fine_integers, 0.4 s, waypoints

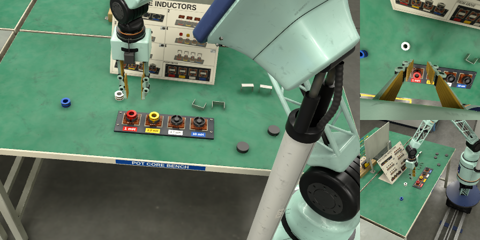R 665 360 90, -1 -1 -100, -34 -94 1, 49. Base. Camera -373 542 1065, 65 -22 -73, -28 -96 5
66536,35987,9027,30839,-5417,-200,4899,0,0,0

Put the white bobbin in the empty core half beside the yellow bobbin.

73760,40339,7120,30938,-5437,15,4899,-11,-15,0
